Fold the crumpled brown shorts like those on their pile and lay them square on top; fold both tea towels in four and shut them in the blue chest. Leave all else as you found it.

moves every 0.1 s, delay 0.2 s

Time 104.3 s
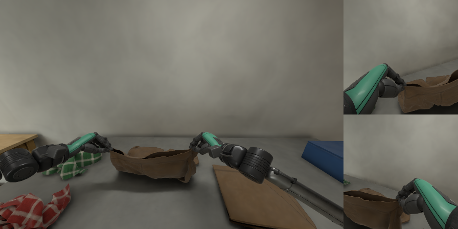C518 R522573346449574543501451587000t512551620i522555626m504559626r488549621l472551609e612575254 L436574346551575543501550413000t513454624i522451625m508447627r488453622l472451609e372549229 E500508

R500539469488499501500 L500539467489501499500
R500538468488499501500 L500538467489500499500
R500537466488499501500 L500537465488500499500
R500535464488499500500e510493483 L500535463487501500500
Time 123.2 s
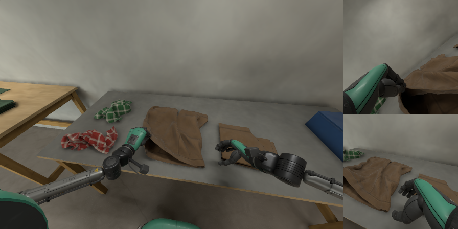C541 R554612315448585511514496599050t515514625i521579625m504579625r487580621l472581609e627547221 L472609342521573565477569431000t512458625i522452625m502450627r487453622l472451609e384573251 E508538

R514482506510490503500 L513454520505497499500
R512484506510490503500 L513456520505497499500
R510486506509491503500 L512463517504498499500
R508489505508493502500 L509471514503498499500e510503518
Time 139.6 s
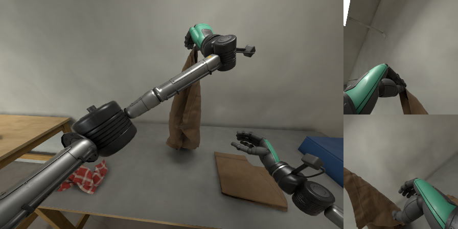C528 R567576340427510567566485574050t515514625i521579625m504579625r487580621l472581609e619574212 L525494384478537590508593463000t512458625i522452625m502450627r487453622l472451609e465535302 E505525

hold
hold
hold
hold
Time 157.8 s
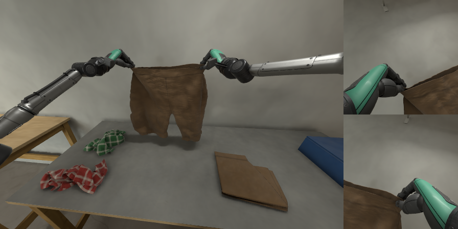C528 R538512400464548580505415553000t515541625i522552626m506551626r487547622l472549609e590500273 L450512407548548573495585448000t512457625i522452625m502449627r487453622l472451609e398544287 E505525

L500499499
hold
hold
hold
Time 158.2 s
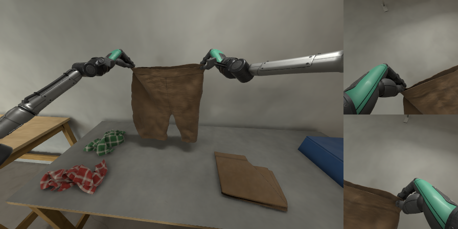C528 R538512400465548580505415553000t515541625i522552626m506551626r487547622l472549609e589500273 L450512407548548573495585448000t512457625i522452625m502449627r487453622l472451609e398544287 E505525

hold
hold
hold
hold
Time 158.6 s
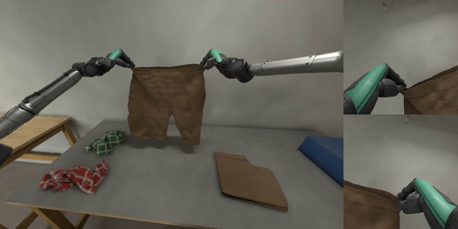C528 R538512400465548580505415553000t515541625i522552626m506551626r487547622l472549609e589500273 L450512407548548573495585448000t512457625i522452625m502449627r487453622l472451609e398544287 E505525

hold
hold
hold
hold
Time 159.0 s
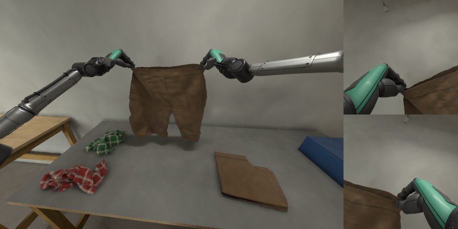C528 R538512400465548580505415553000t515541625i522552626m506551626r487547622l472549609e589500273 L450512407548548573495585448000t512457625i522452625m502449627r487453622l472451609e398544287 E505525

hold
hold
hold
hold
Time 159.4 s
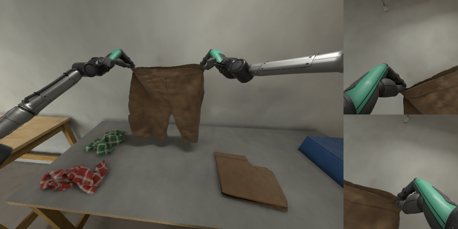C528 R538512400465548580505415553000t515541625i522552626m506551626r487547622l472549609e589500273 L450512407548548573495585448000t512457625i522452625m502449627r487453622l472451609e398544287 E505525

hold
hold
hold
hold
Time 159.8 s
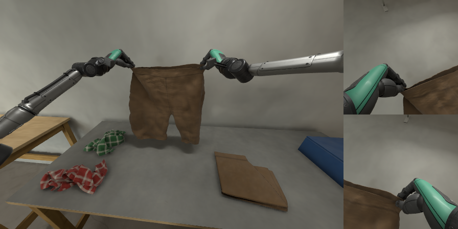C528 R538512400465548580505415553000t515541625i522552626m506551626r487547622l472549609e589500273 L450512407548548573495585447000t512457625i522452625m502449627r487453622l472451609e398544287 E505525

hold
hold
hold
hold
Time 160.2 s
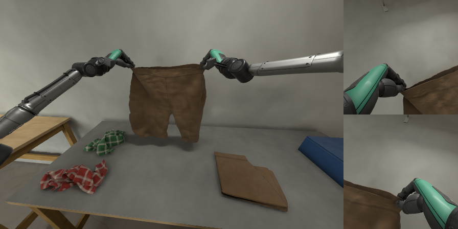C528 R538512400465548580505415553000t515541625i522552626m506551626r487547622l472549609e589500273 L450512407548548573495585447000t512457625i522452625m502449627r487453622l472451609e398544287 E505525

hold
hold
hold
hold
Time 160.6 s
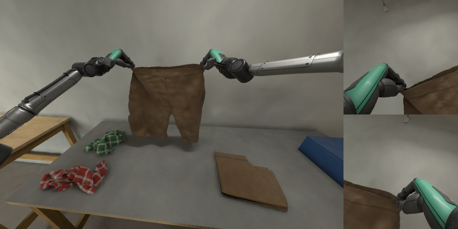C528 R538512400465548580505415553000t515541625i522552626m506551626r487547622l472549609e589500273 L450512407548548573495585447000t512457625i522452625m502449627r487453622l472451609e398544287 E505525

hold
hold
hold
hold
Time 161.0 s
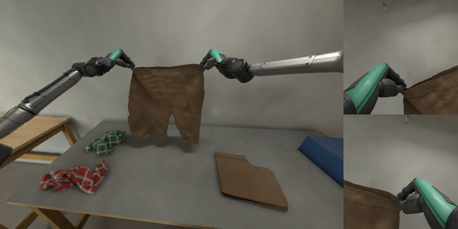C528 R538512400465548580505415553000t515541625i522552626m506551626r487547622l472549609e589500273 L450512407548548573495585447000t512457625i522452625m502449627r487453622l472451609e398544287 E505525

hold
hold
hold
hold
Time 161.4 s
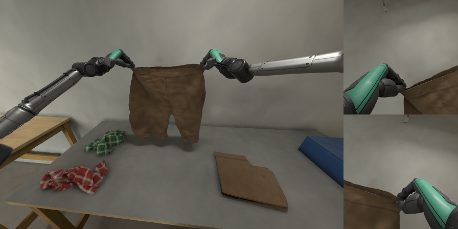C528 R538512400465548580505415553000t515541625i522552626m506551626r487547622l472549609e589500273 L450512407548548573495585447000t512457625i522452625m502449627r487453622l472451609e398544287 E505525

hold
hold
hold
hold
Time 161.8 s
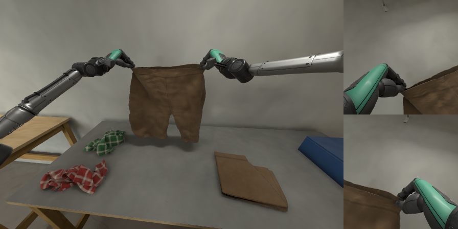C528 R538512400465548580505415553000t515541625i522552626m506551626r487547622l472549609e589500273 L450512407548548573495585447000t512457625i522452625m502449627r487453622l472451609e398544287 E505525

hold
hold
hold
hold
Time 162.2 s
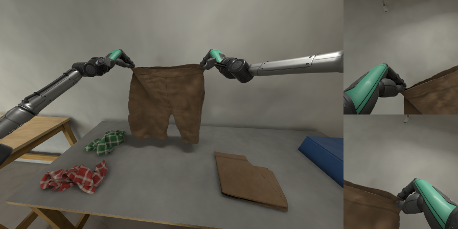C528 R538512400465548580505415553000t515541625i522552626m506551626r487547622l472549609e589500273 L450512407548548573495585447000t512457625i522452625m502449627r487453622l472451609e398544287 E505525

hold
hold
hold
hold
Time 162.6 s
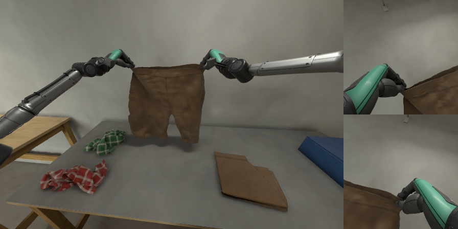C528 R538512400465548580505415553000t515541625i522552626m506551626r487547622l472549609e589500273 L450512407548548573495585447000t512457625i522452625m502449627r487453622l472451609e398544287 E505525

hold
hold
hold
hold
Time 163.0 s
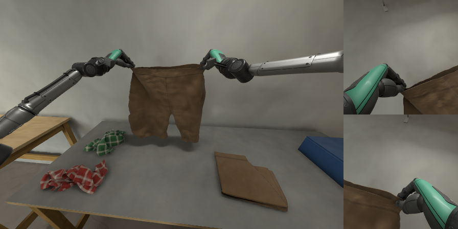C528 R538512400465548580505415553000t515541625i522552626m506551626r487547622l472549609e589500273 L450512407548548573495585447000t512457625i522452625m502449627r487453622l472451609e398544287 E505525

hold
hold
hold
hold
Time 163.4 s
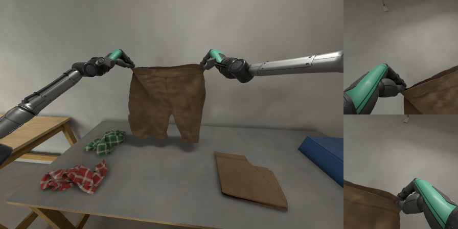C528 R538512400465548580505415553000t515541625i522552626m506551626r487547622l472549609e589500273 L450512407548548573495585447000t512457625i522452625m502449627r487453622l472451609e398544287 E505525

hold
hold
hold
hold
hold
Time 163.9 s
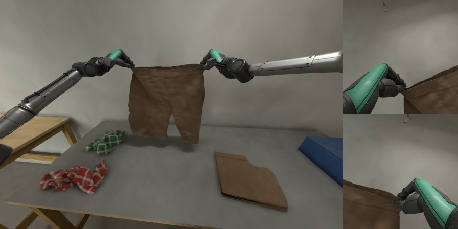C528 R538512400465548580505415553000t515541625i522552626m506551626r487547622l472549609e589500273 L450512407548548573495585447000t512457625i522452625m502449627r487453622l472451609e398544287 E505525

R501501509 L500501509
R502503521501500499500 L501503521
R504508537 L503507537501501500500
R504512546502500500500 L504511545
